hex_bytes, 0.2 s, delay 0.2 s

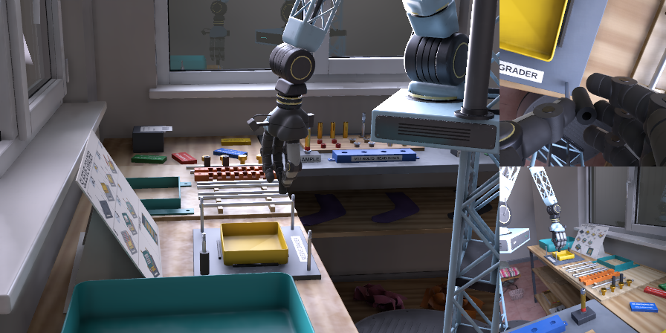R 86 474 1579, -4 99 11, -34 -12 93, 15, tips 0 -18 176, 30 12 176, 0 20 179, -30 12 176. Base. Camera 627, 0 28 96, 100 0 0

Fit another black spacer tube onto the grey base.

88653E7877FA80D7CEFF08007F27FD800800800800800800800800800800800800
